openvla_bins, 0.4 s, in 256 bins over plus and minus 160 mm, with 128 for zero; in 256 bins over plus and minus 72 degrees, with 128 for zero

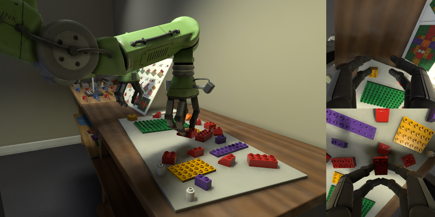R 55 56 617, 0 98 22, -60 18 -78, 25, tips 18 -20 146, 18 21 146, -18 5 141, -18 -5 141. L -151 -27 968, -1 97 23, 75 -14 64, 42, tips 18 29 146, 18 -29 146, -18 -29 146, -18 29 146. Base. Camera 1018, 0 -97 -23

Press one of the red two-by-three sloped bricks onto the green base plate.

76 113 195 129 82 117 21 128 128 128 128 128 128 128 128 128 128 128 128 128 128 128 128 128 128 85 128 128 128 128 128 128 128 128 128 128 128 128 128 128 128
